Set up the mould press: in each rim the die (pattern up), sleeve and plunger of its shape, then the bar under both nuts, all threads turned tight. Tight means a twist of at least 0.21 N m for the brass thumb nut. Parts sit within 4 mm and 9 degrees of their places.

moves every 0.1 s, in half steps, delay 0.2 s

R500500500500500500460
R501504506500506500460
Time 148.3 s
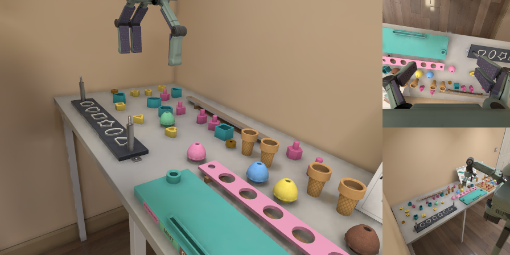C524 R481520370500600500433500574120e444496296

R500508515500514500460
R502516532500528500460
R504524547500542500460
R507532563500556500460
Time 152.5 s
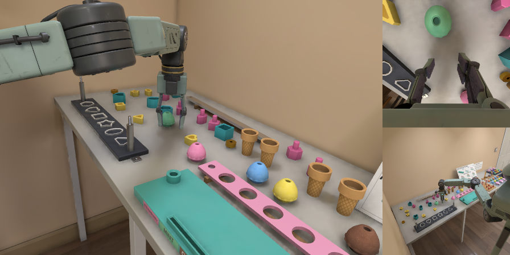C524 R487579442500600500600500501052e464512355

R524470480
R539472469500502500500
R550482459
R553496458500502500500
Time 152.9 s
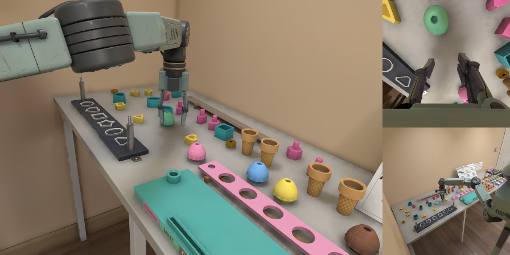C524 R489575441500600500600500501052e464510354

R542516467500502500500
R525530482
R510530493
R503524497
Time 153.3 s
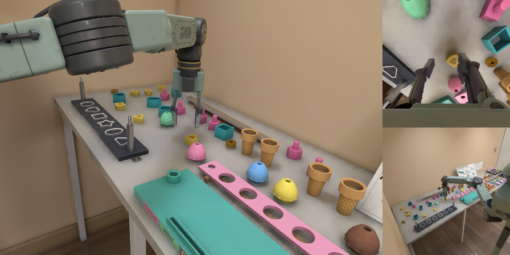C524 R499574433500600501600500500052e464511349

hold
hold
hold
hold
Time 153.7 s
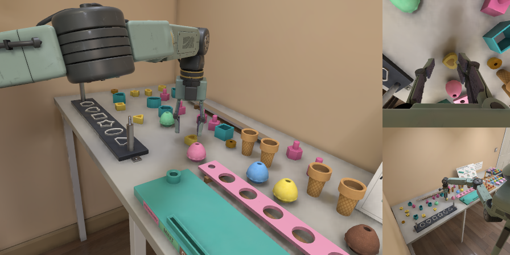C524 R501579431500600500600500499052e465513348

hold
R506502495
R515506489
R513518490
R506528495
R502526499
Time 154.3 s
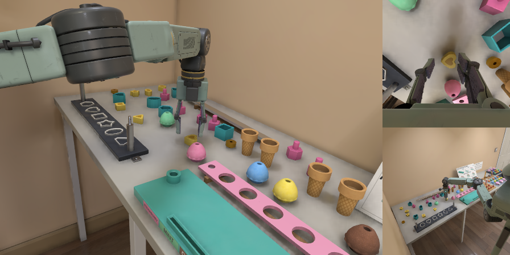C524 R502579430500600500600500500052e465513348

R500516500
R500508500
R500504500
hold
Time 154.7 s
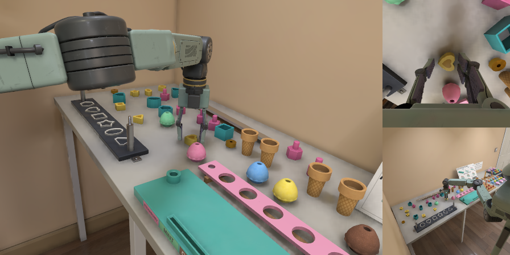C524 R503584430500600500600500500052e465516348

R500502500500500500460
R500502500500500500460
R500502500500500500460
R500500500500500500460
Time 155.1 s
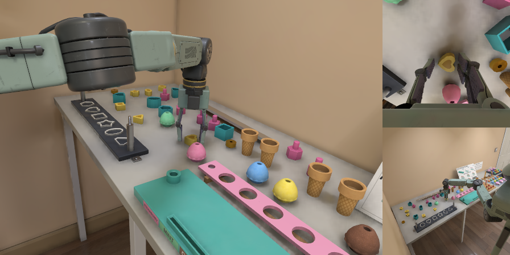C524 R503585430500600500600500500052e465516348

R500500500500500500460
hold
hold
hold
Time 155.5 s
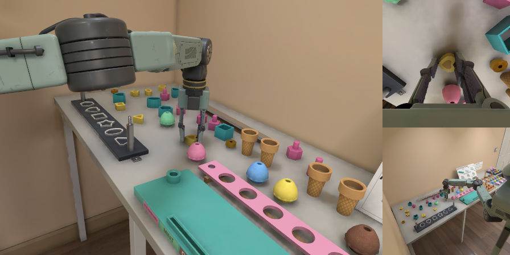C524 R503585430500600500600500500037e465516348

hold
hold
R500484500
R498466501
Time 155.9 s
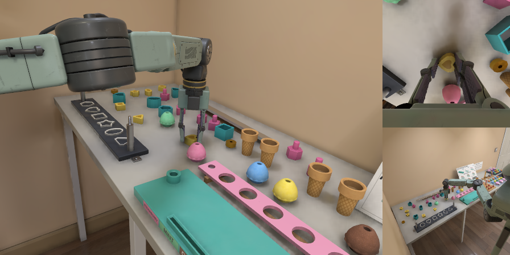C524 R503585430500600500600500500037e465516348

R487444506500496500500
R470430516498494501500
R440426532498488501500
R413434549500482500500
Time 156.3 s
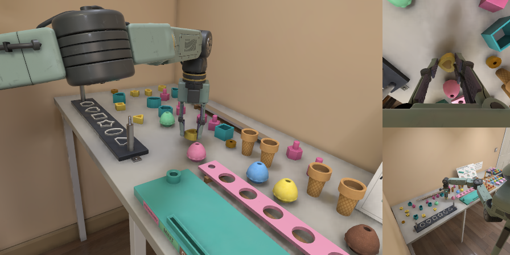C524 R502578430500600501600500500037e465513348

R396454557500480500500
R385468562500478500500
R385484562498478501500
R384490563501476502500
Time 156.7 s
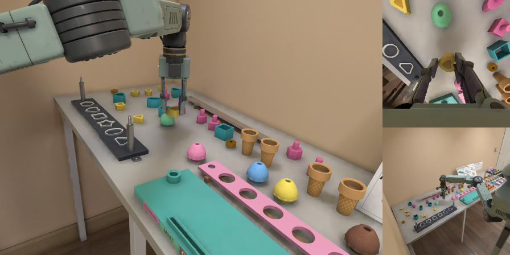C524 R485565439501600500599499512037e462505352

R382496564501476502500
R382500564500476500500
R383502565500478500500
R383506565501478502500
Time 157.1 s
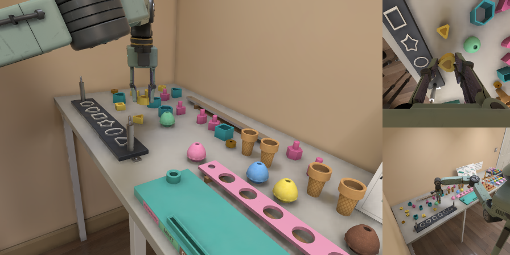C524 R461562452500600500596500528037e460502362

R384510563501476502500
R385516562501476502500
R394526558500480500500
R406534550500482500500
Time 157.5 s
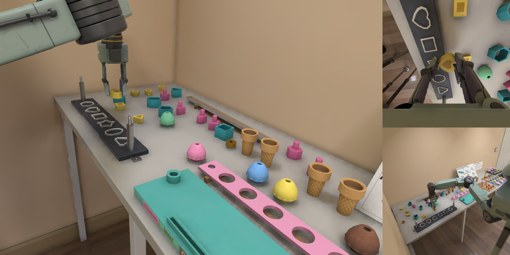C524 R436563466500600500590500544037e455502378

R431542536502486499500
R455548523503490501500
R483542510
R495528504
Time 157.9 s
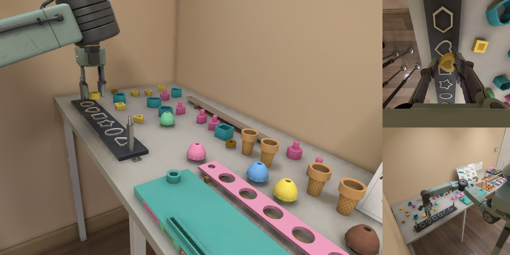C524 R416570476501600499583500556037e448506392

R498514501
hold
R502500499
hold
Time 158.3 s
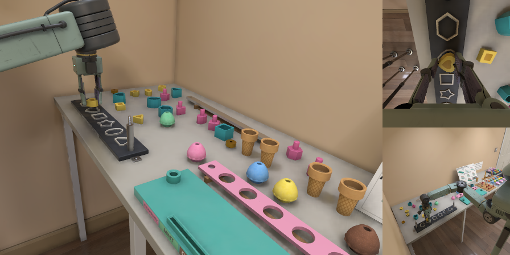C524 R414577478500600500582500557037e448509394

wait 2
R502510499
R504520498
R501524497
R499518498500502500500
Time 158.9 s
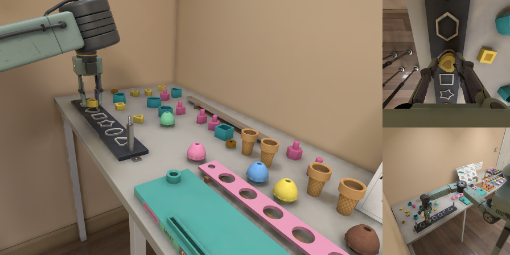C524 R414577478500600500582500557037e448510394

hold
R500504500
hold
hold
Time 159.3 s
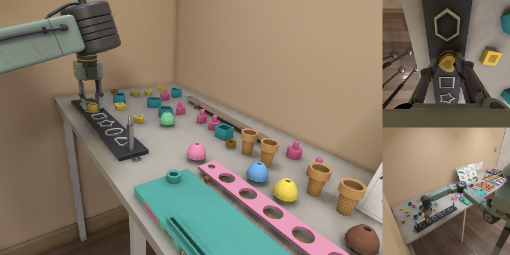C524 R414581478500600500582499557037e449511394

R500500500500500500511
hold
hold
hold
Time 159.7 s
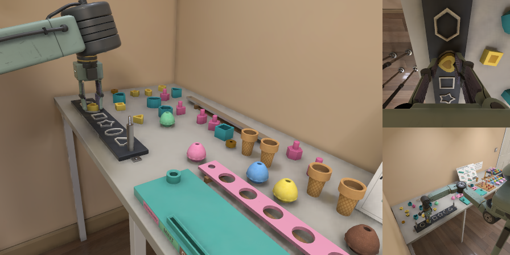C524 R414581478500600500582500557037e449511394

R500498500
R500486500
R503470501
R507454506
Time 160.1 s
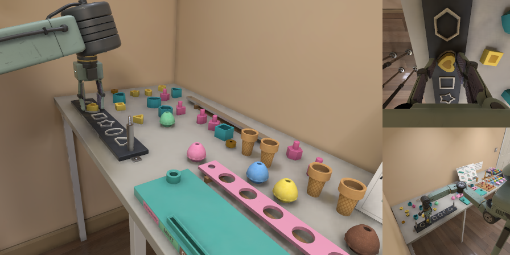C524 R414581478500600500582500557048e449511394

R517448512500502500500
R540456530500508500500
R562474548500514500500
R576496560500516500500
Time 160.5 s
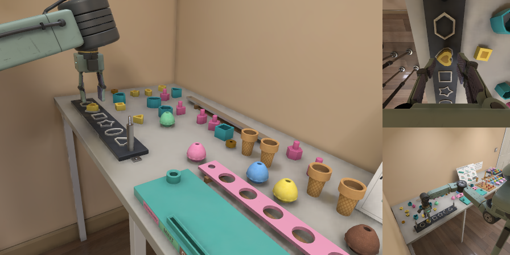C524 R416573479500600501583500556048e448508394

R577514561500516500500
R559532546499512498500
R538542531499508498500
R519540513
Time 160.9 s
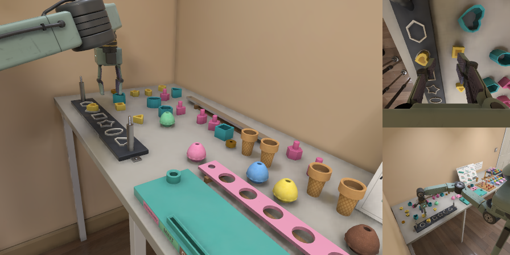C524 R430571490499600500588501547048e444510400

R507530506
R500516500
R497506499502500499500
R500500500
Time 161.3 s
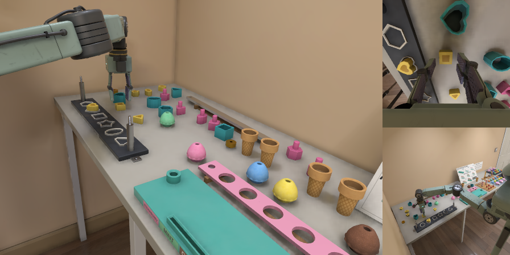C524 R436578494500600499590500544048e442515404

hold
hold
hold
R500512500
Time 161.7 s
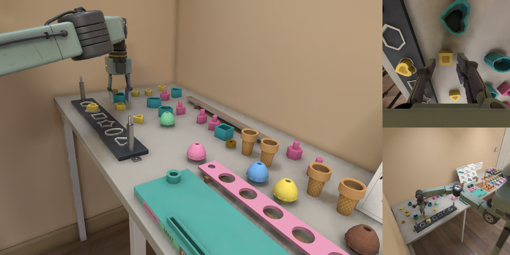C524 R436579494500600500590500544048e442515404

R498524501
R500528500
R500520500
R500512500
R500508500
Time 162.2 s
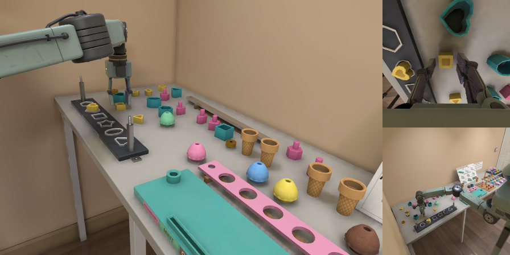C524 R435583494500600500590500544048e442517404

hold
hold
R500500500500500500460
R500500500500500500460
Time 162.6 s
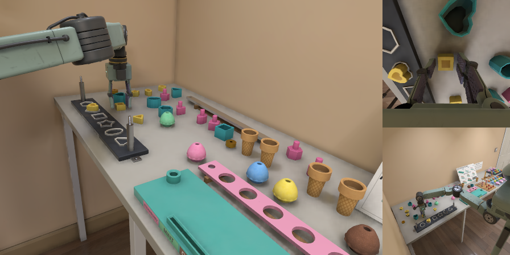C524 R436585494500600500590500544048e443518404

R500500500500500500460
R500500500500500500460
R500500500500500500463
hold
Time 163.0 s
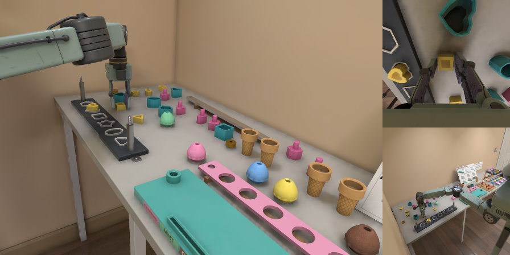C524 R436585494500600500590500544037e443518404

hold
hold
hold
hold
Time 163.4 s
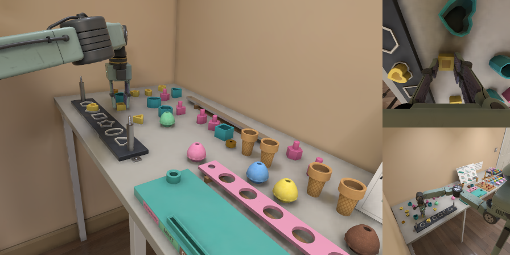C524 R436585494500600500590500544032e443518404

R500486500
R498468496
R493448479500498500500
R484438457500494500500
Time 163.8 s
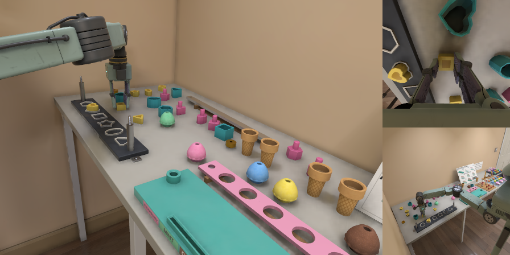C524 R436584494500600500590500544032e442518404

R475438426500490500500
R465450401498486501500
R464472393498484501500
R467496401497486503500
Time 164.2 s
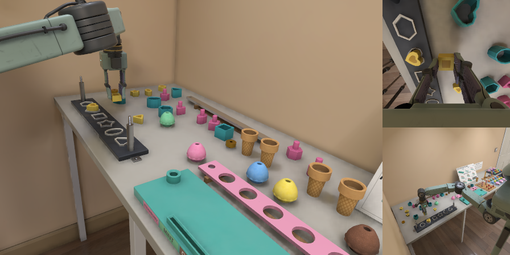C524 R432572486501600501588499547032e447510396

R475522428497490503500
R484540457498494501500
R493540481
R497530495
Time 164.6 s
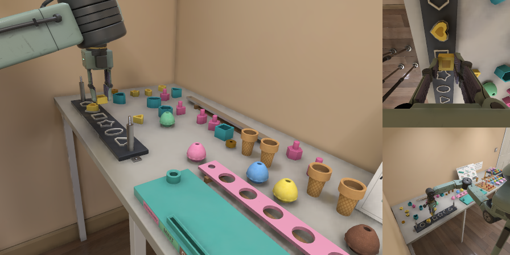C524 R426570466500600501583499556032e455505380

R499516498
hold
hold
hold
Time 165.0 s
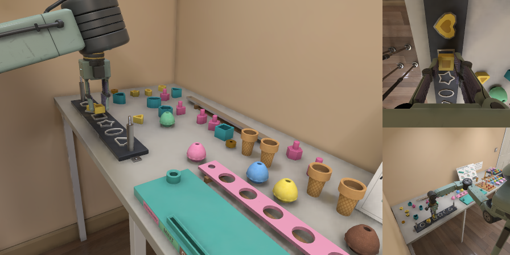C524 R425577463500600500582500557032e456507379

hold
R501510502500498500500
R501520502
R500522500
R500518500
hold
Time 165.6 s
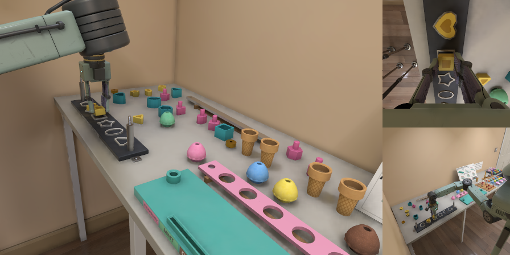C524 R425579464500600500582500557032e456509379

hold
R500500500
hold
R500500500500500500511
hold
